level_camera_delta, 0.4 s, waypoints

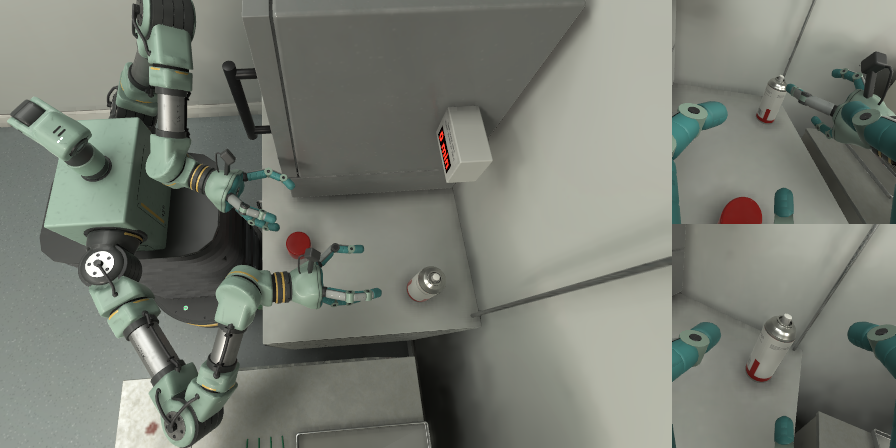R 67 715 144, 96 23 14, 12 9 -99, 110, tips 0 -63 146, 55 32 146, -54 32 146. L -110 684 286, 93 15 -34, -11 -78 -62, 100, tips 0 58 147, 50 -29 147, -50 -29 147. Camera 915, 2 94 35, 100 -2 0

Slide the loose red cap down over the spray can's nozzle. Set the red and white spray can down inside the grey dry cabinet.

R558548487497487494501t500500499i500500500m500500500 L508560492467478539501t500500500i500500500m500500500
